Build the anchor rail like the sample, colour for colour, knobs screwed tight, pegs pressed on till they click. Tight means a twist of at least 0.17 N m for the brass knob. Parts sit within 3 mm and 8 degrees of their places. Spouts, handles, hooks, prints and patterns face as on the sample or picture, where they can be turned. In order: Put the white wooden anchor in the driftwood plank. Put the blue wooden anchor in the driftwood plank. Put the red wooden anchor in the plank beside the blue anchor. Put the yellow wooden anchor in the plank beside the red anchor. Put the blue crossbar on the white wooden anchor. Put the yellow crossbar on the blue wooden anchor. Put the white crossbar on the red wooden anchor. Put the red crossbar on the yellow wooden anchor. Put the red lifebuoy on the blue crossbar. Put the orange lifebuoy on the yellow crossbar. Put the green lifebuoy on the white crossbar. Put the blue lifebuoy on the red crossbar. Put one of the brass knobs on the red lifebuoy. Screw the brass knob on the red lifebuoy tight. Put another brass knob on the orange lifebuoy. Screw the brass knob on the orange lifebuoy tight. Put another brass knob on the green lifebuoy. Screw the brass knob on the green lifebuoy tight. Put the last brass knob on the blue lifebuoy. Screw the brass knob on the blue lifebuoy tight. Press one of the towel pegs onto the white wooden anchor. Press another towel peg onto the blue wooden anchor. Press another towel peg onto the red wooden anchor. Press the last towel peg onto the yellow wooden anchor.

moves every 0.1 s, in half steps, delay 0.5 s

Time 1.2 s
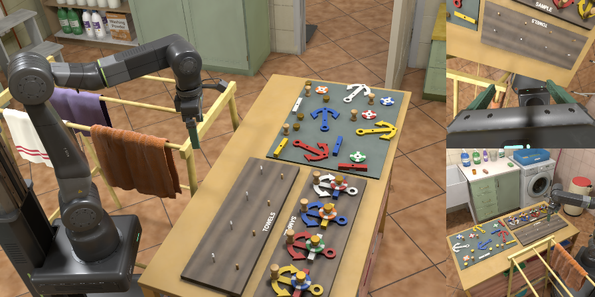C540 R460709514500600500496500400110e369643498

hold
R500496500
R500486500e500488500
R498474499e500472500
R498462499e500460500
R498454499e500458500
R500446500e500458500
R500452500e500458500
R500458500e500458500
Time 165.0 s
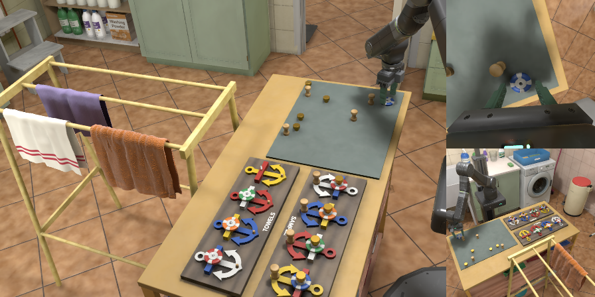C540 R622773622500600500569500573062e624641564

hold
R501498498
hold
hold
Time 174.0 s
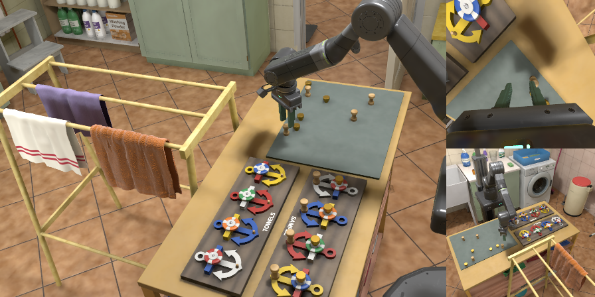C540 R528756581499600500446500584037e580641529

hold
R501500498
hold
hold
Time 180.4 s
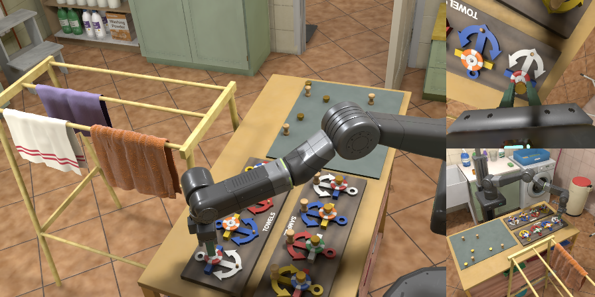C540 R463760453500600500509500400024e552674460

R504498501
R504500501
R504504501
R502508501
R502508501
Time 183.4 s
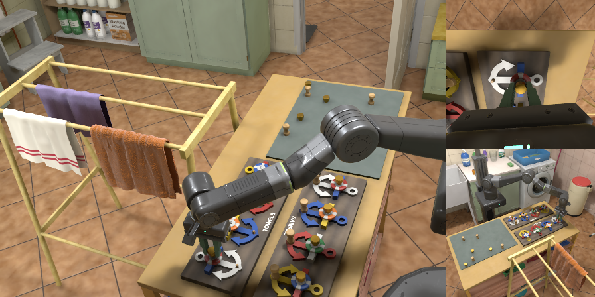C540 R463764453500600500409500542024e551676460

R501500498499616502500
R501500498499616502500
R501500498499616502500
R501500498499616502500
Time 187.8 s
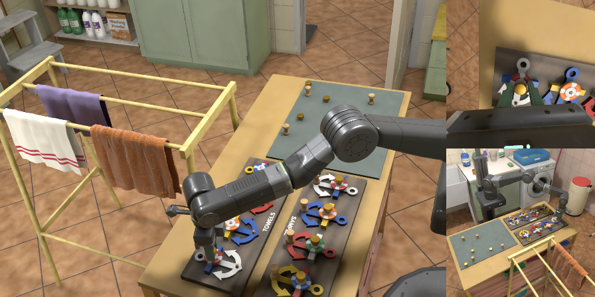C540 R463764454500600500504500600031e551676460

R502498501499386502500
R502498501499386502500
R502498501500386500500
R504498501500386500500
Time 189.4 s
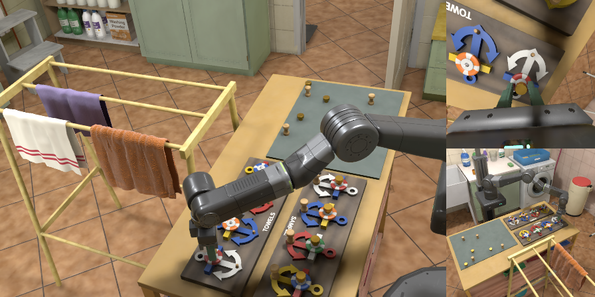C540 R463764454500600500507500400031e551676460

R504498501500548500500
R504498501500594500500
R504498501500612500500
R504498501500614500500
R504498501500614500500
R504498501500614500500
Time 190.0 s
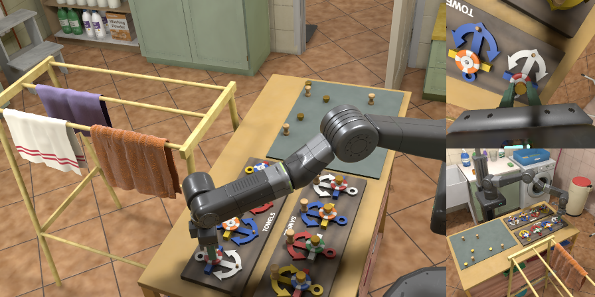C540 R463764453500600500509500400024e551676460

R504498501500614500500
R504498501500614500500
R504498501500614500500
R504498501500614500500
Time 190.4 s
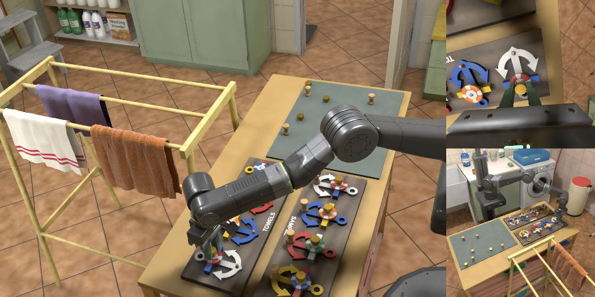C540 R463764453500600500437500422024e551676460

R504498501500614500500
R504498501500614500500
R504498501500614500500
R504498501500614500500
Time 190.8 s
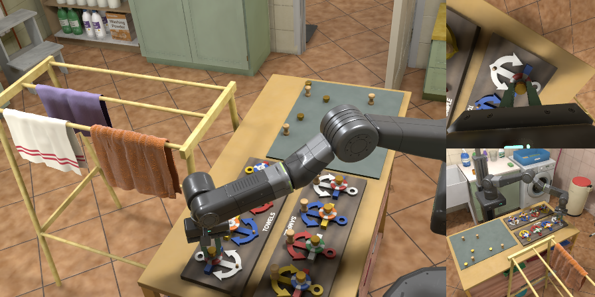C540 R463764453500600500400500496024e551676460

R504498501500614500500
R504498501500614500500
R504498501500614500500
R504498501500614500500
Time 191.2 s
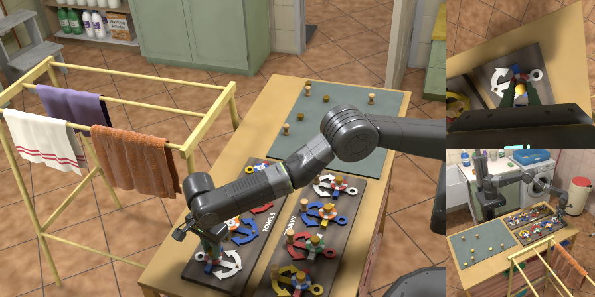C540 R463764453500600500431500572024e551676460

R504498501500614500500
R504498501500614500500
R504498501500614500500
R504498501500614500500
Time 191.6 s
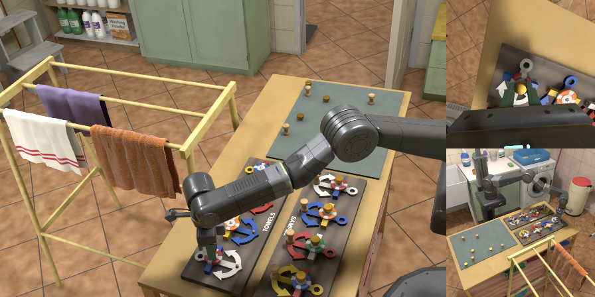C540 R463764453500600500509500600024e551676460

R504498501500614500500
R504498501500614500500
R504498501500614500500
R504498501500614500500
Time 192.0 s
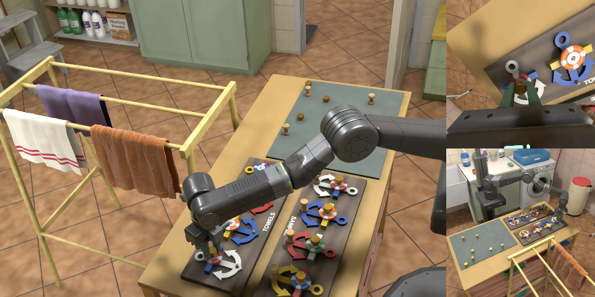C540 R463764453500600500581500559024e551676460

R504498501500614500500
R504498501500606500510
R504498501500568500507
hold
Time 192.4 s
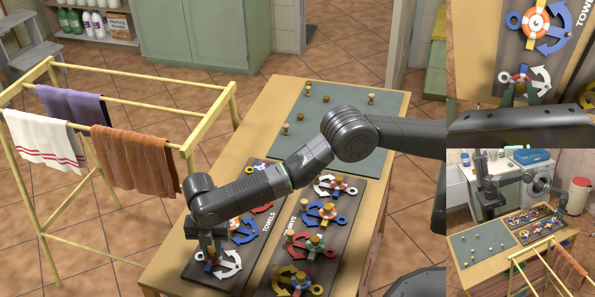C540 R463764453500600500598500479024e551676460

hold
hold
hold
hold
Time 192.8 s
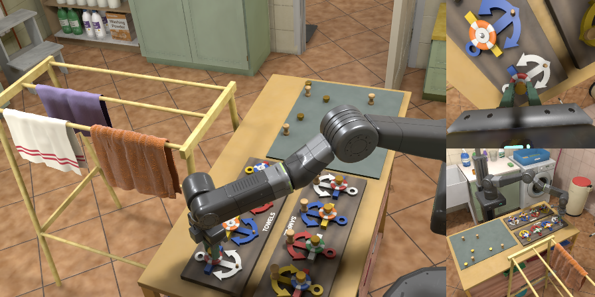C540 R463764453500600500550500414024e551676460

hold
hold
hold
R502496501500454500500
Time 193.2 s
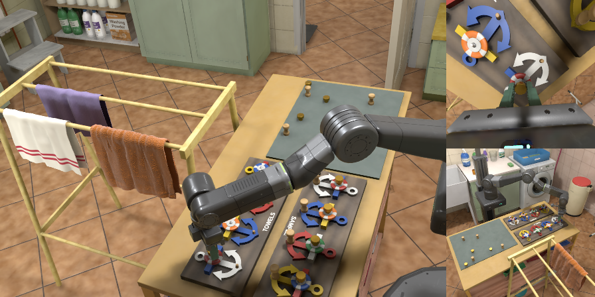C540 R463764453500600500540500409024e551676460

R502496501500406500500
R502498501499386502500
R502498501499386502500
R504496501500386500500
R504498501500386500500
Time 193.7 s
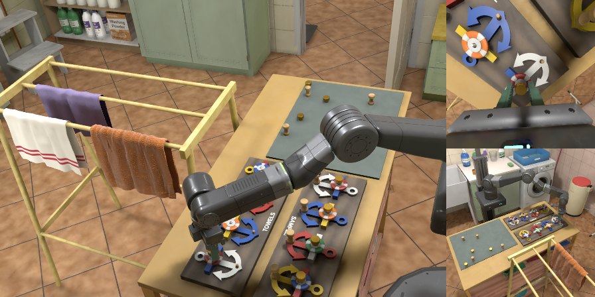C540 R463764454500600500541500409031e551676460

R502498501500386500500
R502498501500386500500
R502498501500386500500
R504498501500386500500
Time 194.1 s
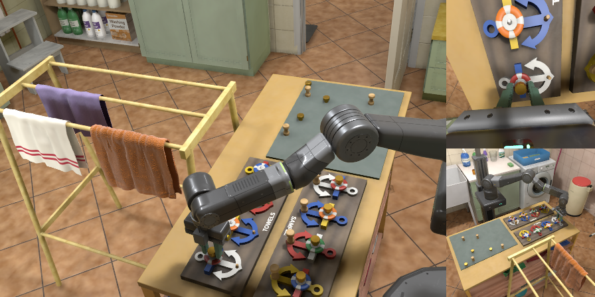C540 R463764454500600500593500462031e551676460

R504498501500386500500
R504496501500386500500
R502496501500386500500
R502498501500386500500
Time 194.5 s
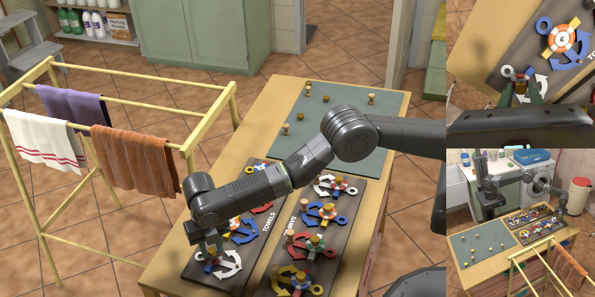C540 R463764454500600500589500545031e551676460

R502498501500386500500
R504498501500386500500
R504498501500386500500
R502498501499386502500
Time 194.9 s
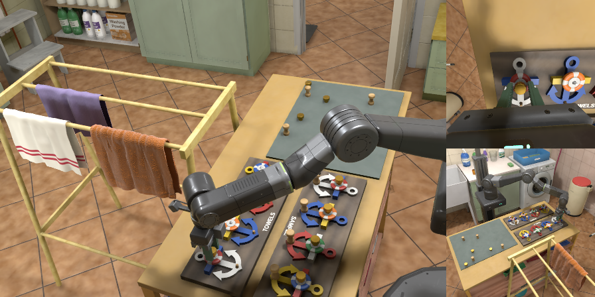C540 R463764454500600500525500597031e551676460

R502498501499386502500
R504496501500386500500
R504496501500386500500
R502498501500386500500
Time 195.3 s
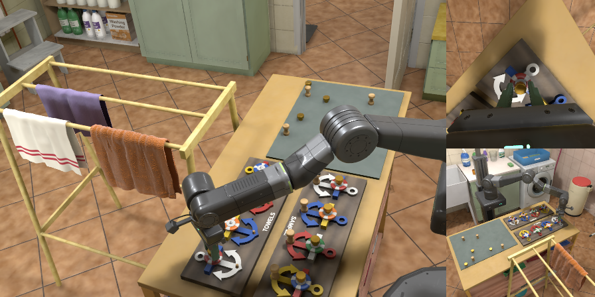C540 R463764454500600500444500583031e551676460

R502498501500386500500
R503498499499386502500
R503498499499386502500
R504498501500386500500
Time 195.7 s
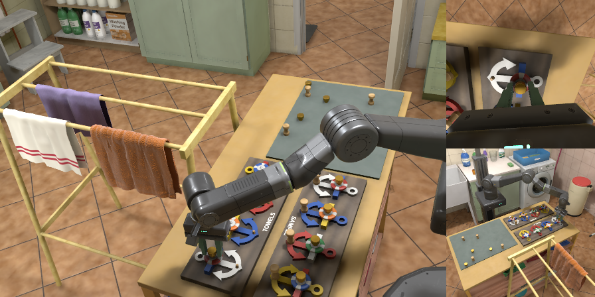C540 R463764454500600500401500513031e551676460

R504498501500386500500
R502498501499394502487
R502496501499434502500
R504496501500476500500
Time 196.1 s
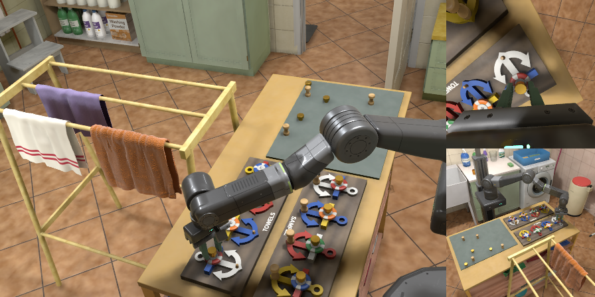C540 R463764453500600500425500434031e551676460

hold
hold
hold
R504498501500500500493
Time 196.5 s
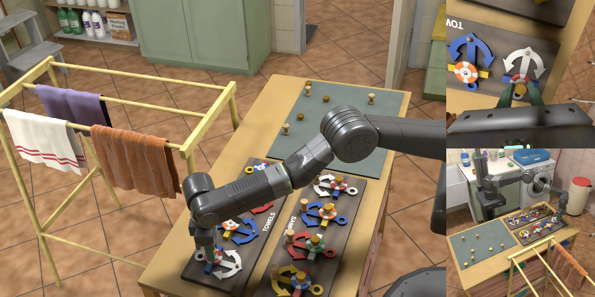C540 R463764453500600500498500400031e551676460

R504498501500500500504
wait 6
R504498501500546500500
R504498501500594500500
R504498501500612500500
R504498501500614500500
R504498501500614500500
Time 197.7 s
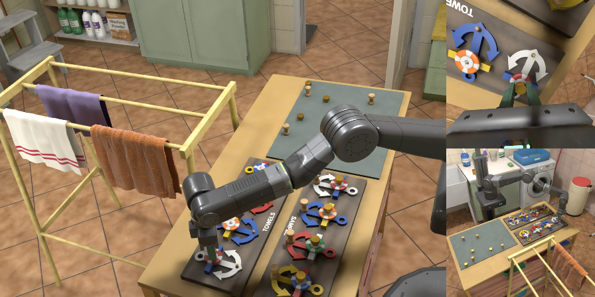C540 R463764453500600500509500400024e551676460

R504498501500614500500
R504498501500614500500
R504498501500614500500
R504498501500614500500
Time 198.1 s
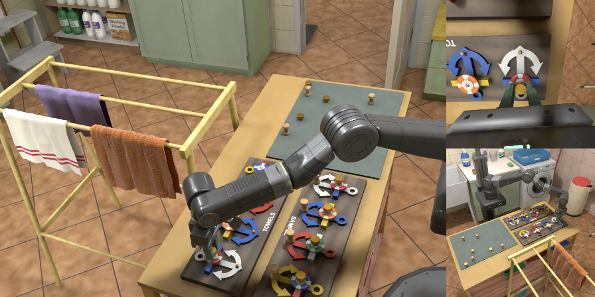C540 R463764453500600500456500410024e551676460

R504498501500614500500
R504498501500614500500
R504498501500614500500
R504498501500614500500
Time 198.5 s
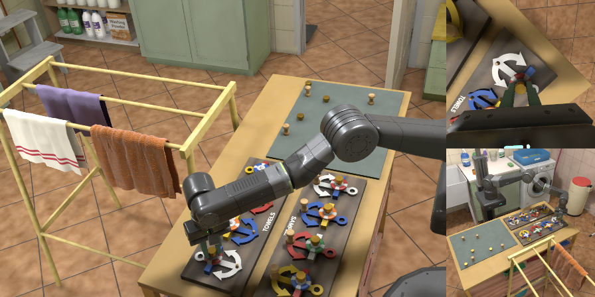C540 R463764453500600500403500474024e551676460

R504498501500614500500
R504498501500614500500
R504498501500614500500
R504498501500614500500
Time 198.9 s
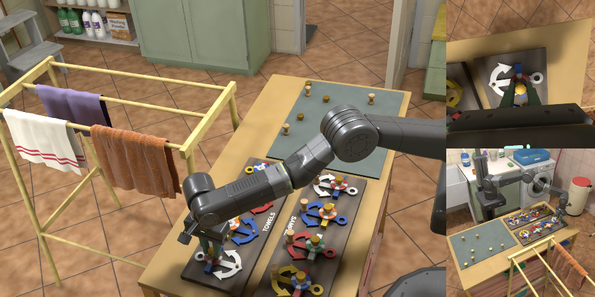C540 R463764453500600500417500556024e551676460

R504498501500614500500
R504498501500614500500
R504498501500614500500
R504498501500614500500
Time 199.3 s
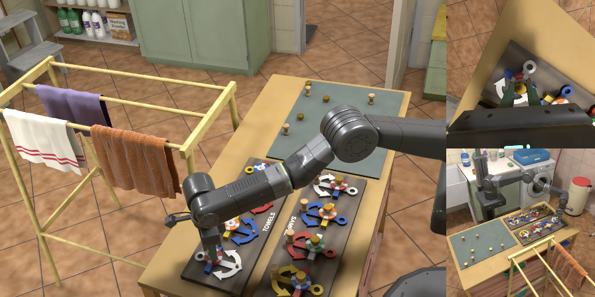C540 R463764453500600500487500599024e551676460

R504498501500614500500
R504498501500616500500
R504498501500616500500
R504498501500614500500
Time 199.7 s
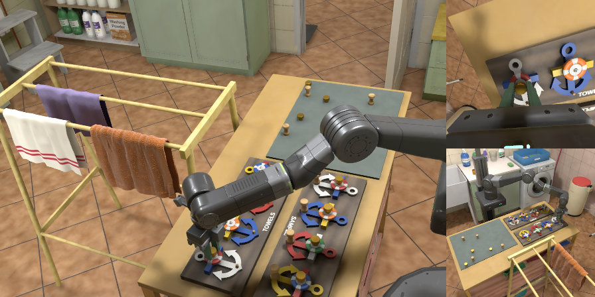C540 R463764453500600500566500575024e551676460

R504498501500614500500
R504498501500614500500
R504498501500606500510
R504498501500566500507
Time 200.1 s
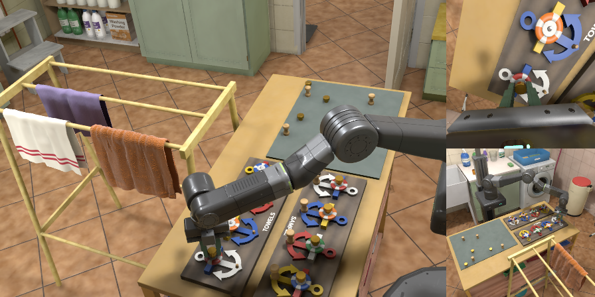C540 R463764453500600500600500500024e551676460

R504498501500524500500
R502498501
hold
hold
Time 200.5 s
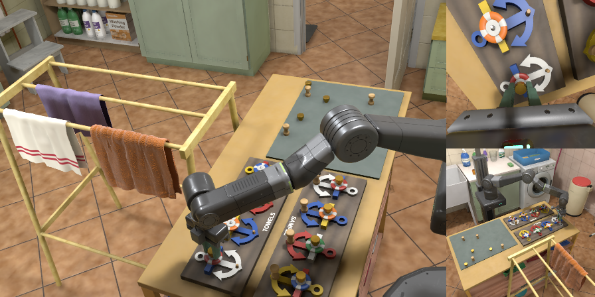C540 R463764453500600500566500425024e551676460

hold
hold
hold
R502496501500454500500
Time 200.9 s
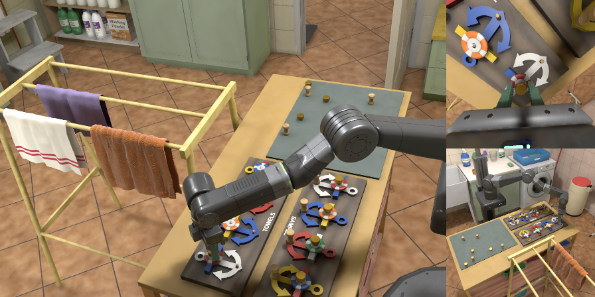C540 R463765454500600500541500409031e551676460

R502496501500406500500
R504498501500386500500
R504498501499386502500
R502498501499386502500
R502498501500386500500
R502498501500386500500
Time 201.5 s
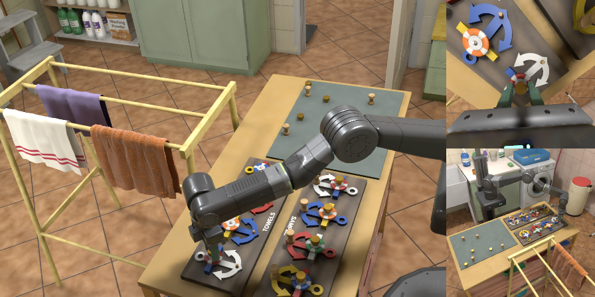C540 R463764453500600500552500415031e551676460

R504498501500386500500
R504496501500386500500
R504496501500386500500
R502498501500386500500
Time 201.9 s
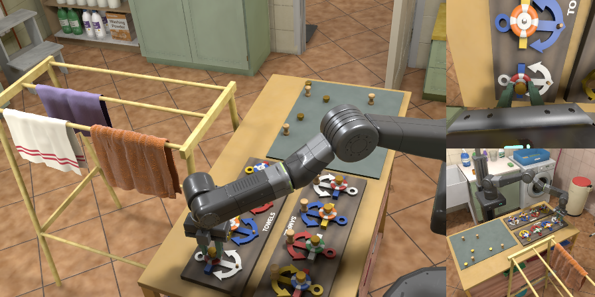C540 R463764454500600500598500483031e551676460

R502498501500386500500
R504498501500386500500
R504498501500386500500
R502498501500386500500
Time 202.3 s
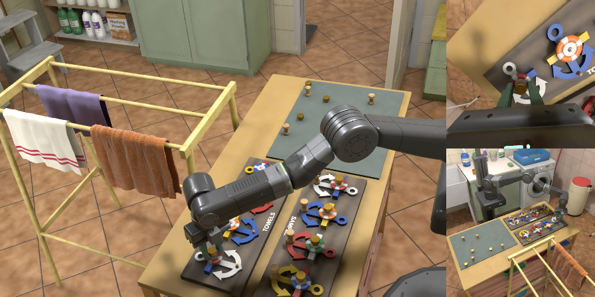C540 R463764454500600500578500563031e551676460

R502498501500386500500
R502498501500386500500
R504496501499386502500
R504498501499386502500
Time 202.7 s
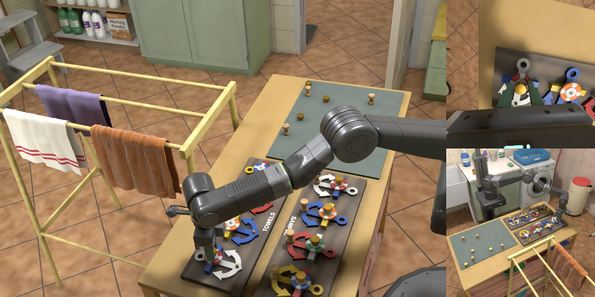C540 R463765454500600500504500600031e551676460

R504496501500386500500
R502498501500386500500
R502498501500386500500
R502498501500386500500
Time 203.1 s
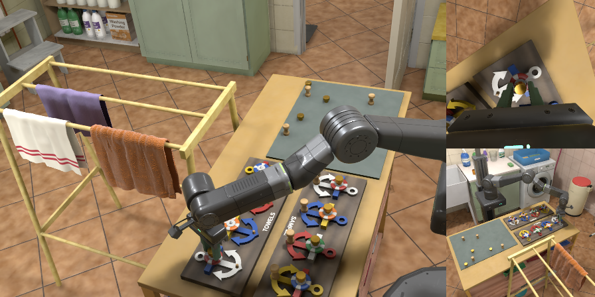C540 R463765454500600500428500569031e551676460

R502498501499386502500
R504498501499386502500
R504496501500386500500
R503496499500386500500
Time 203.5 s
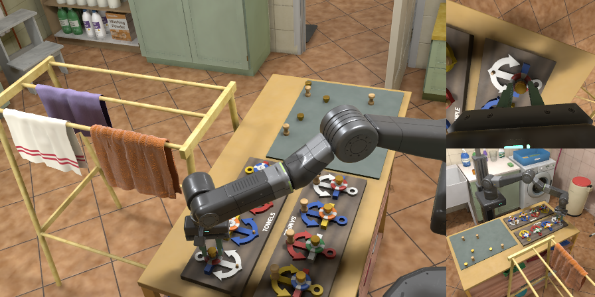C540 R463764454500600500400500491031e551676460

R503498499500394500487
R504498501499434502500
R504498501499476502500
R502498501500496500500
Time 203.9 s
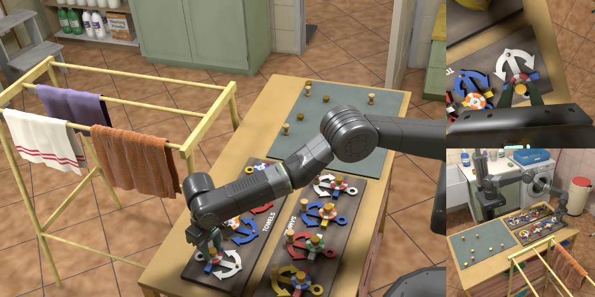C540 R463765454500600500441500420031e551676460

hold
R502498501500500500494
hold
hold
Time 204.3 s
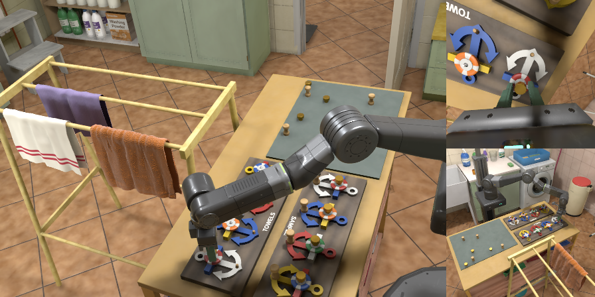C540 R463765453500600500507500400024e551676460

R502498501500548500500
R502498501500594500500
R502498501500612500500
R502498501500614500500
R504498501500614500500
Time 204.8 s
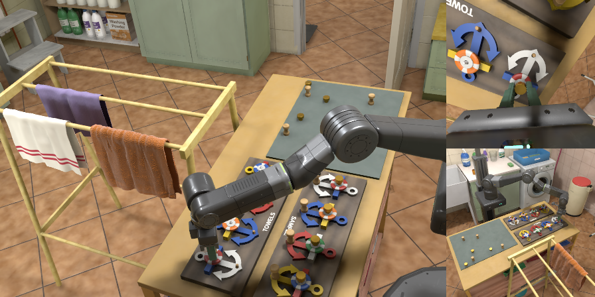C540 R463765453500600500509500400024e551676460

R504498501500614500500
R504498501500614500500
R504498501500614500500
R504498501500614500500
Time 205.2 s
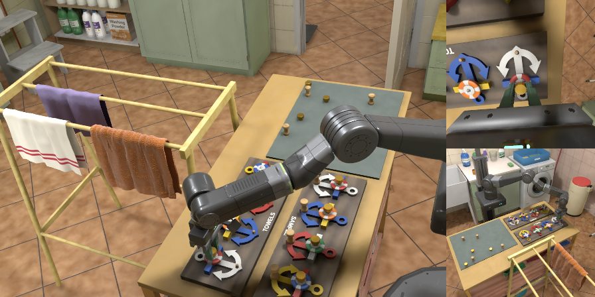C540 R463765453500600500446500416024e551676460

R504498501500614500500
R504498501500614500500
R504498501500614500500
R504498501500614500500
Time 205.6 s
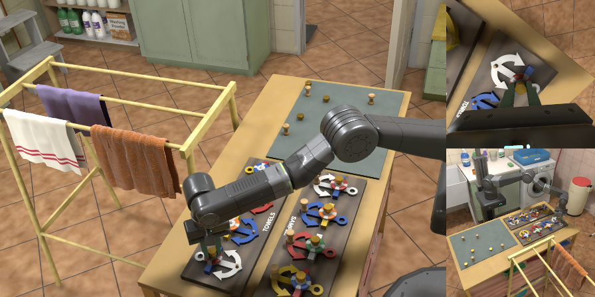C540 R463765453500600500401500485024e551676460

R504498501500614500500
R504498501500614500500
R504498501500614500500
R504498501500614500500
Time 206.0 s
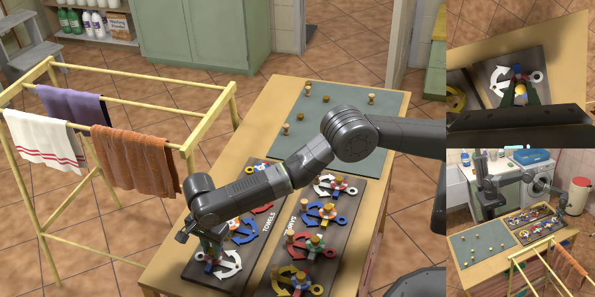C540 R463765453500600500423500564024e551676460

R504498501500614500500
R504498501500614500500
R504498501500614500500
R504498501500614500500
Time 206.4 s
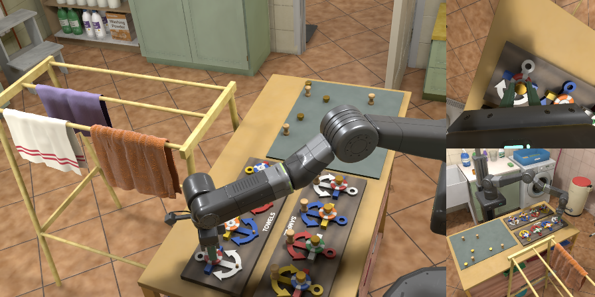C540 R463765453500600500497500600024e551676460

R504498501500616500500
R504498501500616500500
R504498501500614500500
R504498501500614500500
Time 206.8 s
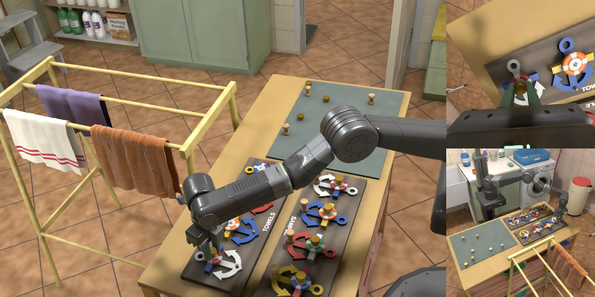C540 R463765453500600500573500568024e551676460

R502498501500614500500
R502498501500614500500
R502498501500606500510
R502498501499568502507
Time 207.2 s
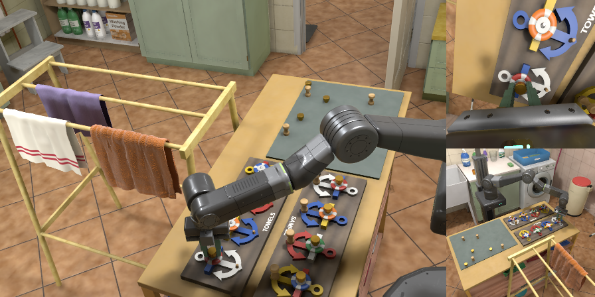C540 R463765453500600500599500489024e551676460

hold
R504496501500506500500
hold
hold
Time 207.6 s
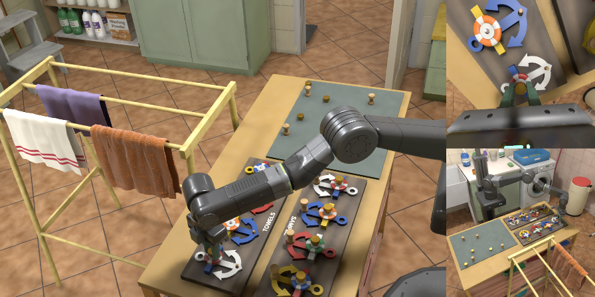C540 R463765453500600500558500419024e551676460

R502498501
hold
hold
hold
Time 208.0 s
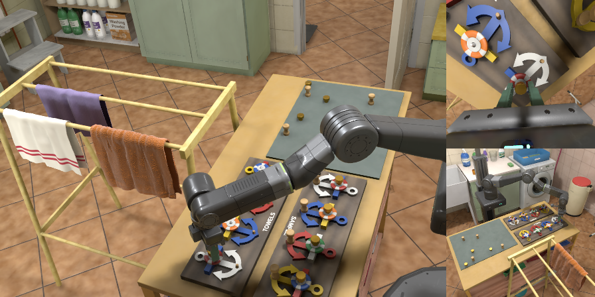C540 R463765453500600500541500409031e551676460

R504498501500452500500
R504498501500404500500
R504498501500388500500
R502498501499388502500
R502496501499386502500
R504496501500386500500
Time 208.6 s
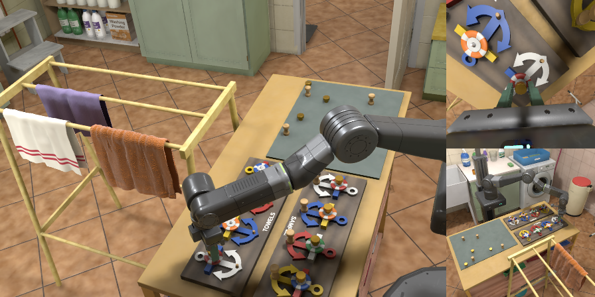C540 R463765453500600500541500409031e551676460

R504498501500386500500
R502498501500386500500
R502498501500386500500
R504498501500386500500
